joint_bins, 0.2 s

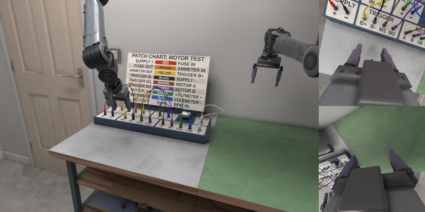R joints -2 4 -31 108 13 -103 18, 369 -78 1121, 0 2 -100, 1 -100 -2, 94. L joints -50 64 -70 96 66 -15 74, -69 448 1021, 47 15 -87, 31 -95 0, 59. Torso joints 771. Base. Camera -732 -156 1353, 80 49 -34, 52 -85 1

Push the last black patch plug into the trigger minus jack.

done
